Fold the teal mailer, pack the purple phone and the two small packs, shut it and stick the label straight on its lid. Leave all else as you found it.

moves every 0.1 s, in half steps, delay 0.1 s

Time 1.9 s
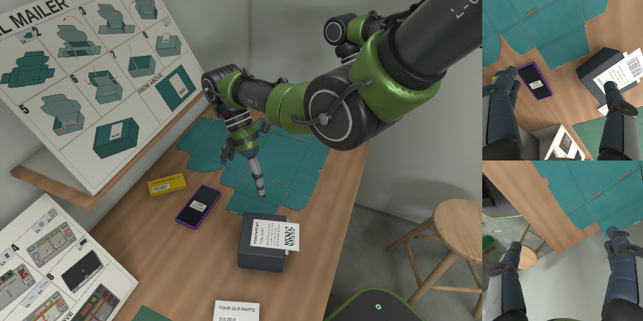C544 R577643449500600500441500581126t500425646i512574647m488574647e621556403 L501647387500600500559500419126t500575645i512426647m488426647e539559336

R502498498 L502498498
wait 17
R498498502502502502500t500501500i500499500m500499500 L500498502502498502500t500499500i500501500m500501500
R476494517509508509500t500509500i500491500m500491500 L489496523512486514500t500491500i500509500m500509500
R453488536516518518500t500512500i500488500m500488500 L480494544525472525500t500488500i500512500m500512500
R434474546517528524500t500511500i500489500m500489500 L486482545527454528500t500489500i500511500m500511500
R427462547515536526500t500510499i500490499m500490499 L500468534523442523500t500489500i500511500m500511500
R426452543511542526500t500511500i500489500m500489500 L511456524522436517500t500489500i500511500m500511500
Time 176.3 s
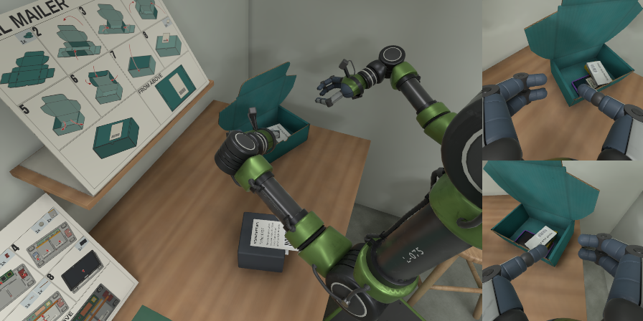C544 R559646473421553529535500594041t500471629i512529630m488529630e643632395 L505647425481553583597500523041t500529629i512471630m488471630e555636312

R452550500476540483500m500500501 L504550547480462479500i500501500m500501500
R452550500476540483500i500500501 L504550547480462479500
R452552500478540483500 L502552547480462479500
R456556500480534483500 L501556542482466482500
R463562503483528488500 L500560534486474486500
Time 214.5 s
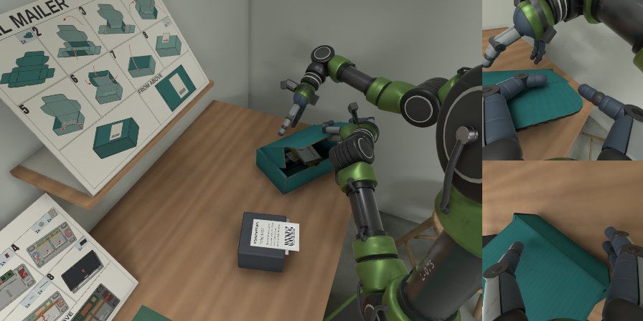C544 R536663455460588474533540585124t500429645i512570647m488570646e616613416 L571642433486540590596484522042t500530630i512471631m488471631e566637293

L515478474472500482500
L510482485467500478500
L505484489463500475500
L503484490461500475500m500500499
L501486492461500477500
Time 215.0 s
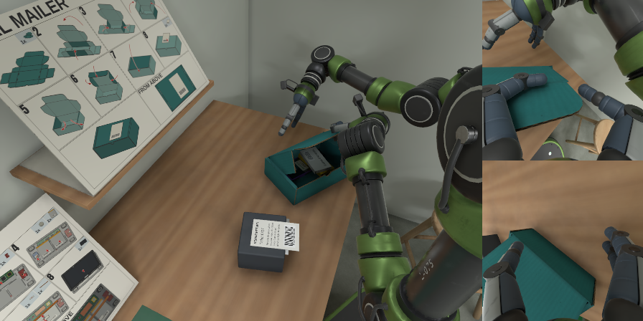C544 R536663455460588474533540585124t500429645i512570647m488570646e616613416 L575638427493558581593475526043t500530630i512471631m488471631e565637295

L501488496461500477500
L498490500461500477500
L496492503461500475500
L495492505463500475500m500501500
L493492505463500475500
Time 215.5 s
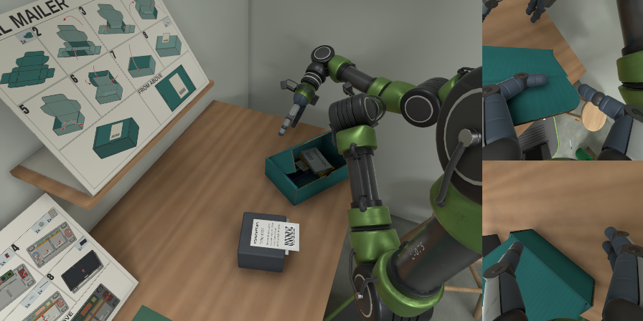C544 R536663455460588474533540585124t500429645i512570647m488570646e616613416 L575636426505579562588468534043t500530630i512471631m488471630e564637309

L495492505461500475500
L493492505461500475500
L495494505463500477500
L496496503472502482500
Lm500499501
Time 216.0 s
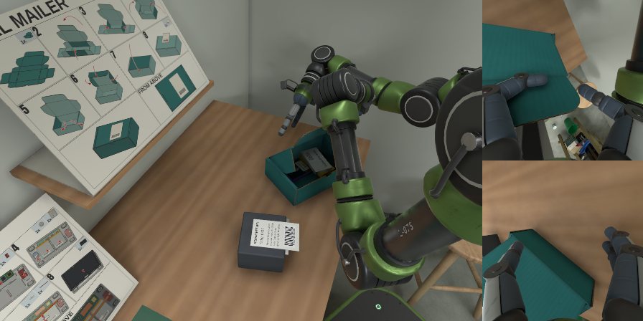C544 R536663455460588474533540585124t500429645i512570647m488570646e616613416 L574635427520590539582463544042t500530630i512471631m488472630e561634324

hold
Li500499500
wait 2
R500500498
Re498488504 Le500494498
Re497480506 Le501486494
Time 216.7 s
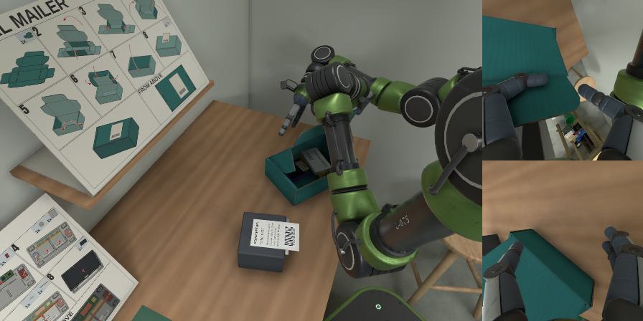C544 R536663455460588474533540585124t500429645i512570647m488570646e616613416 L574635427523591533581463546042t500530630i512471630m488471631e560633327

Re495468505 Le501478490
Re495458507 L500502498m500500499e502470486
Re493450509 Le502464484
R502500498500500500500e493440511 Le502458482
Re490434515 Li500498501e502456482
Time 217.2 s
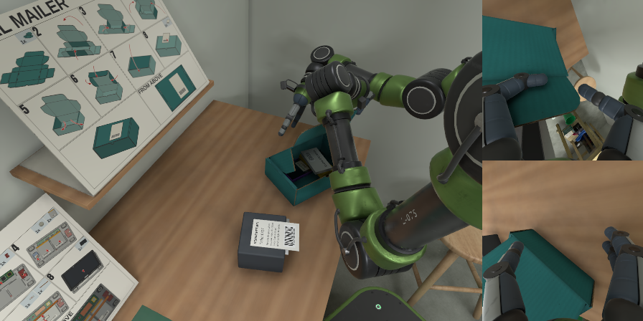C544 R536663455460588474533540585124t500429645i512570647m488570646e616607417 L574635427523592533581463546042t500530630i512471630m488471630e561629325

Re488428517 Le502452482
Re486424518 Le502452482
R500498498e483422522 Le502454484
Re481422524 L501500496e502456488
Re481426524 Le501462490
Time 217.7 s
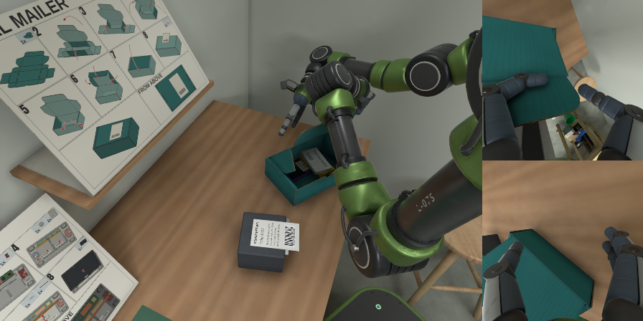C544 R536663455460588474533541585124t500429645i512570647m488570646e613593420 L574635427523592533581463546042t500530630i512471631m488471630e562619321

R501496496e481432524 Le501468494
Re483444522 L500498498
Lm500500501
hold
L500500498
